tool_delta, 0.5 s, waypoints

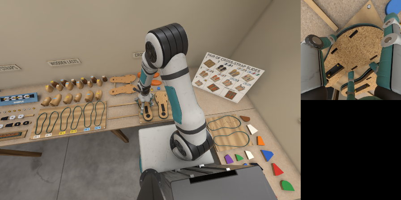R -40 825 444, 0 100 3, 100 0 5, 103, tips 0 -65 147, 104 -33 137, 36 50 147, -30 42 146, -104 -33 137. Base. Camera 862, 0 87 49, 100 0 0

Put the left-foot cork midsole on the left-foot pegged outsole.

R499500506500500500485t500502500i500500500m499498500r501499500l500500500
